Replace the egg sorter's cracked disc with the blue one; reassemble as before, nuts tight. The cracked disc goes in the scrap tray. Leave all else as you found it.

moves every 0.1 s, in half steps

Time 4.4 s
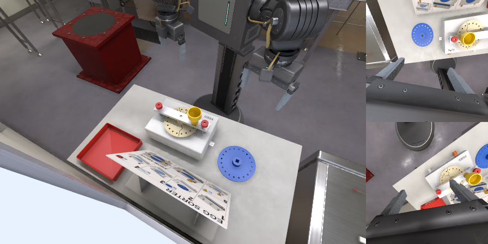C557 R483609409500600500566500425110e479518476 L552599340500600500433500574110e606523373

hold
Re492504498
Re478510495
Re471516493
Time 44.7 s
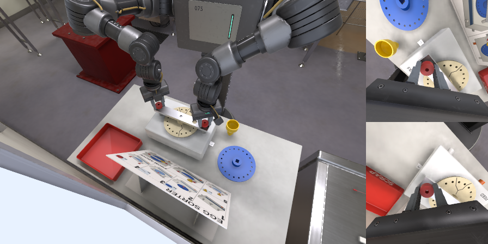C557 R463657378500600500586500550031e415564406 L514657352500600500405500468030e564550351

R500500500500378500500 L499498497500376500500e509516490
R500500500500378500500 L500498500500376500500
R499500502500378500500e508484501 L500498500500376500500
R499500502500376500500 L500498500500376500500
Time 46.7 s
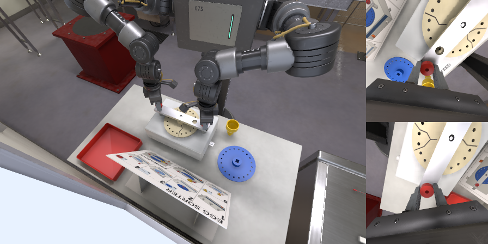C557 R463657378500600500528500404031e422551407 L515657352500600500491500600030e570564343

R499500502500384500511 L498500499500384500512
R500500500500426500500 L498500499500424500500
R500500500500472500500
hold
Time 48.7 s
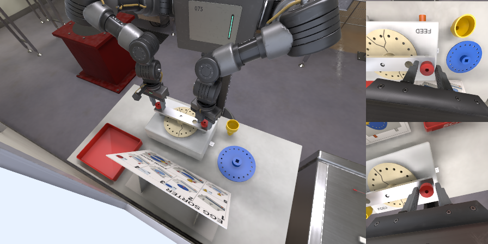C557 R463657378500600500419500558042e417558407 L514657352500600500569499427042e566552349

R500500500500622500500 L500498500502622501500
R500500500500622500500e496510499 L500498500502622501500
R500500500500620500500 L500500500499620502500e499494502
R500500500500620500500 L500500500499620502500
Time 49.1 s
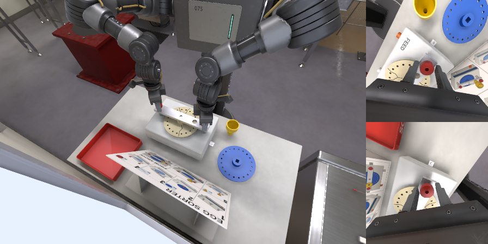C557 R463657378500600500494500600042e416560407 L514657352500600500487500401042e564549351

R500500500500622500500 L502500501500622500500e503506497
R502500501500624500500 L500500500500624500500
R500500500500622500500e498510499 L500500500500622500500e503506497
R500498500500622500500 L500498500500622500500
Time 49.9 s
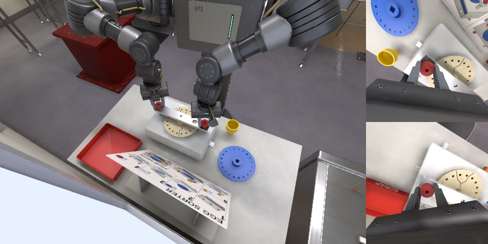C557 R463657378500600500599500517031e414565406 L514657352500600500400500502031e564549351

hold
hold
hold
R500500500500498500490 L500500500500500500490
hold
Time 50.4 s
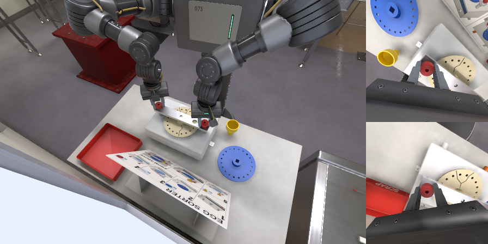C557 R463657378500600500598500518031e414565406 L514657352500600500400500502031e564548351

R500500500500500500500
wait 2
R500500500500450500500e504486501 L499498502500450500500
R500498500500400500500 L499498502500400500500
R500498500500380500500 L499498502500380500500
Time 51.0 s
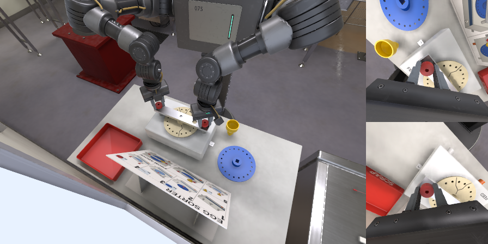C557 R463657378500600500587500550031e415563406 L515657352500600500405500468031e565550350

R499498502500378500500 L497498501500376500500
R499498502500376500500e508484501 L497498501500376500500
R499498502500376500500 L498498499500376500500
R500498500500376500500 L498498499500378500500
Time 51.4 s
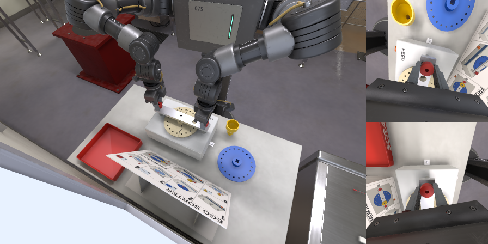C557 R463657378500600500515500599031e416561407 L515657352500600500466500406031e567555347

R500498500500378500500 L498498499500378500500e507516492
R500498500499378502500 L498496499500376500500
R499496502499376502500e508484501 L498496499500376500500
R499496502500376500500 L498496499500376500500
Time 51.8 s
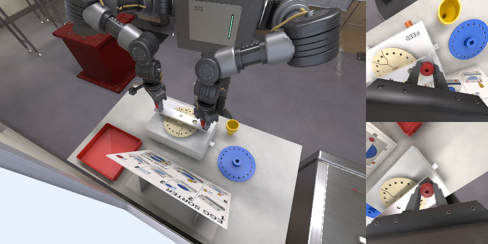C557 R463657378500600500433500574031e417559407 L515657352500600500552500415030e569559345

R499496502500378500500e510480501 L498496499500378500500
R499496502499378502500 L498496499500378500500
R499496502499376502500 L498496499500376500500e506514494
R499496502500376500500 L498496499500376500500
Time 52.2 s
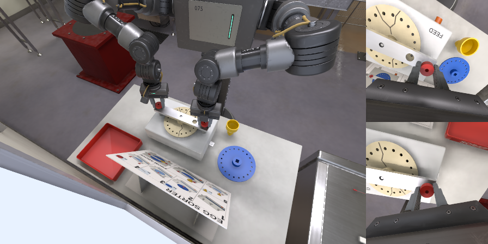C557 R463657378500600500400500493031e418556407 L515657352500600500599500487030e570563344

R499496502500378500500 L498496499500378500500e503510497
R499496502499378502500e512482502 L499494497500378500500e502492501
R499496502499378502500 L499494497500378500500
R499494502500378500500 L501494498498378499500e503502499
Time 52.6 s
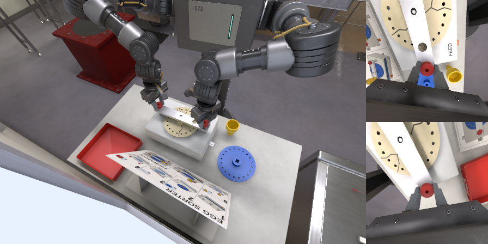C557 R463657378500600500443500418031e420553407 L514657352500600501572500569030e570564343

R499494502500378500500 L500494500498376499500e499492502
R500494500499378502500 L500498500500378500500e499494502
R500498500500378500500 L500498500500378500500e500500500
R500500500500376500500 L500500500500376500500e499494502
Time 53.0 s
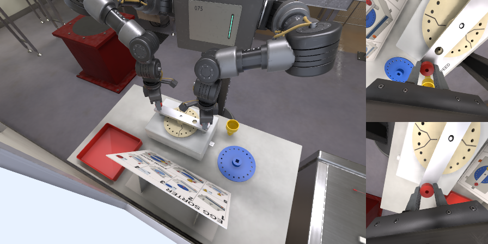C557 R463656378500600500528500404031e422550407 L514656352500600500491500600030e570564343

R500500500500386500500 L500500500500386500500
R500500500500426500500 L500498500500426500500
R500500500500472500500 L500498500500472500500
hold
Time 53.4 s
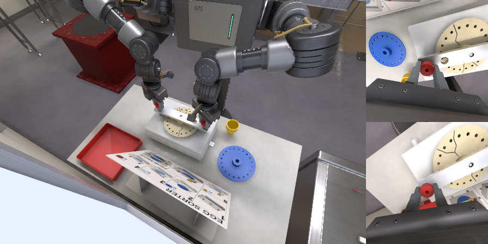C557 R463656378500600500574500433031e423549407 L514656352500600500440500580030e570564343

hold
hold
R499484502 L499486502
R503470505e504472514 L503472505
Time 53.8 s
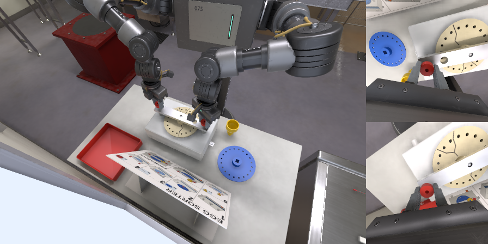C557 R463654378500600500574500433031e423548408 L514654352500600500440500580030e571564343

R510468526 L514468523500510500500
R522480551 L529478547500522500500e520474504
R535502576 L545502571500532500500e519486500
R539526588 L552528581500536500500e510508495
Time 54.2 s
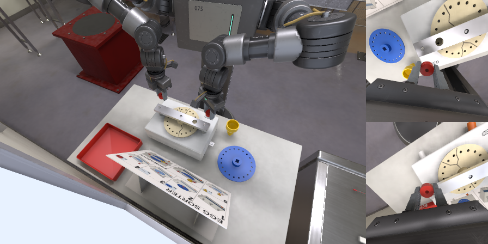C557 R468652390500600499574500433031e424544410 L521652363500600499455501589030e574559344

R528560563 L538562560502526501500e495540490
R512584527 L517584526503512499500
R503580505 L503580505
R496558499 L499556497
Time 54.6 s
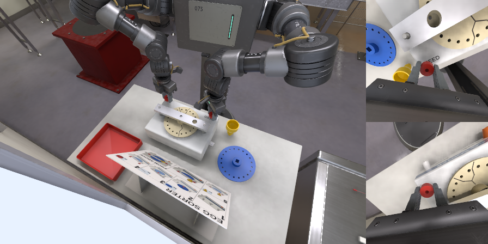C557 R471667396500600500574500433031e426555402 L524668368500600501463500593030e572570342

R497536501 L500536500
R503522505 L501522504
R503510503e497518495 L501510503
hold
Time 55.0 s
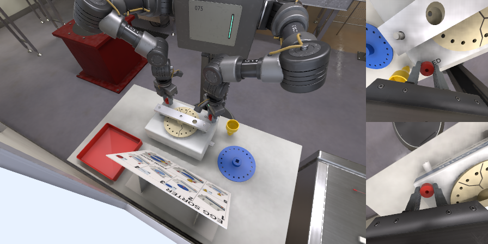C557 R471672397500600500574500433031e425561400 L525672369500600500463500593030e571575341

hold
hold
hold
R500500500500500500515 L500500500500500500516
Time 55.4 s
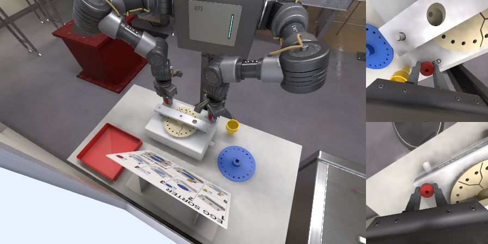C557 R471672396500600500574500433031e425561400 L525672369500600500463500593030e571575341

L500500500
hold
hold
hold
hold
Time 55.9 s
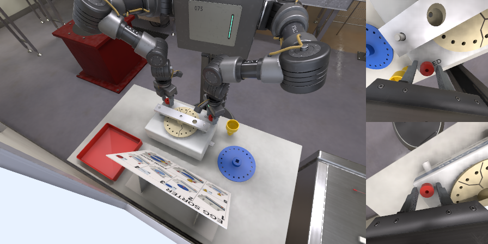C557 R471672396500600500574500433046e425561400 L524672369500600500463500593046e571575341

R500488500 L500488500
R500468500 L500468500
R500436500 L503440497500500500518
R503404499500504500500 L507414490500502500500
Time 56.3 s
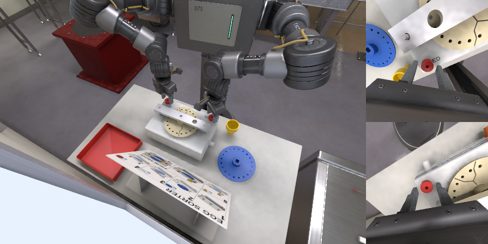C557 R471665396500600500574500433046e424555403 L525665368500600500463500593046e573570341

R515408478500530500514 L522422465
R535440444500570500500e537454503 L545458424500504500500e578466498
R548478416502598501500e557490474 L561496393500506500500e592494494
R554498402502610501500e561512461 L568512377500508500500e590508493
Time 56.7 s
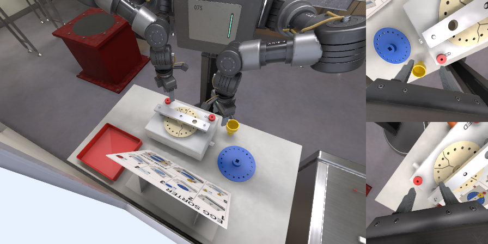C557 R477651386500600500539500408060e430545405 L532655355500600500466500594064e587562341

R553506406500608500500e555526459 L567516381500508500500e579514496
R546506416498602499500e552528462 L565516386498508499500e568516498
R535504438498582499500 L559532401498506499500e547526496
R527502456498558499500 L551562413498504499500
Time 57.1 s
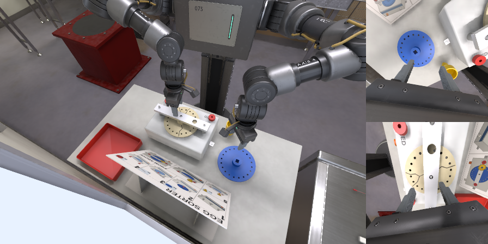C557 R487652369500600501468501405060e441550397 L546659331500600501471499596064e602566341

R515502471498534499500 L535590438498504499500
R506502487500516500500 L517606466
R501502498 L503594490
L497568501
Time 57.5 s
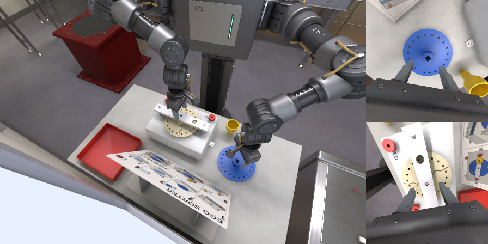C557 R489653365500600501453501412060e444552395 L551679322500600501473499596064e602579338

R499498502498498499500 L497538503
R499498502 L499518502
hold
hold
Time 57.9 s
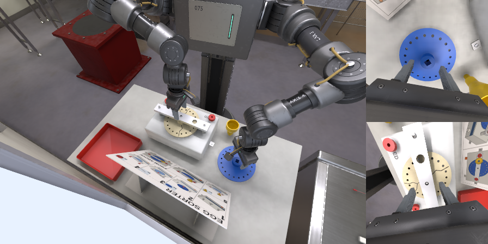C557 R489653365500600500454500411060e444552396 L551684322500600500473500596064e601583338

hold
hold
hold
R500520500 L499500502
R500540500 Le496492501
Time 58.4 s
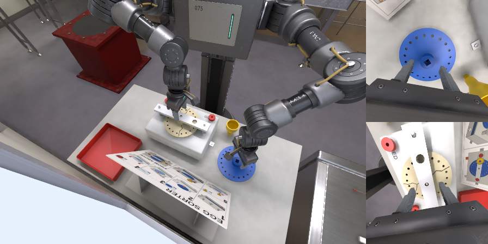C557 R489655365500600500454500411060e444553395 L551684323500600500473500596064e601583338

R500546500
R500538500
R500522500
hold
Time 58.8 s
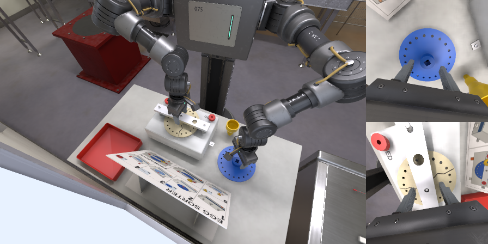C557 R489662365500600500454500411060e444559393 L551684322500600500473500596064e601582338

hold
R499498502500500500472 L500500500
hold
R498500499
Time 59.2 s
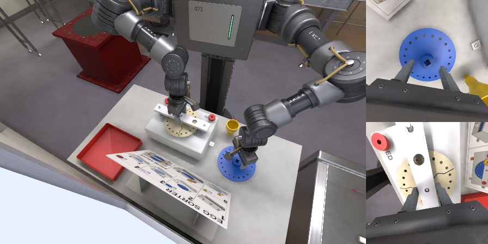C557 R489662365500600500454500411039e444559393 L551684322500600500473500596064e601582338

R500502500
hold
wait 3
R500488500
R500474500
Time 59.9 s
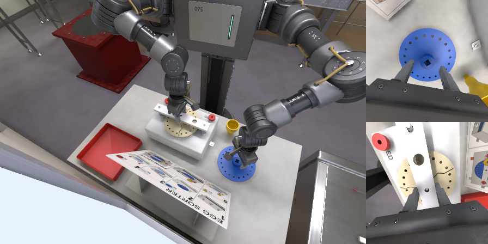C557 R489661365500600500454500411040e444559393 L551684322500600500473500596064e601582338

R500462500
R499456504500502500500
R486456510500514500500
R469462519500532500500
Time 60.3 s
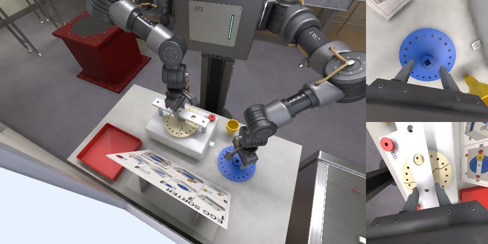C557 R487652366500600500448500415040e442553396 L551684322500600500473500596064e601582338

R437476539500560500500
R410490558500586500500e411496543
R393500567500602500500e396500555
R392500569500604500500e398504564
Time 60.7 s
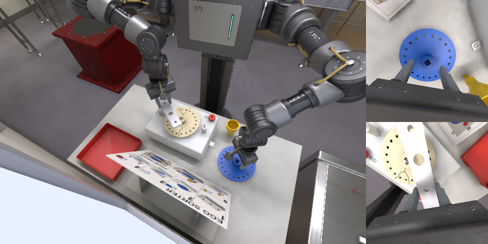C557 R468651378500600500407500463040e424552405 L551684322500600500473500596064e601582338

R394498569502606501500e397508574
R394498569502608501500e403508582
R392502569500606500500e408510592
R395514567500602500500e418516592
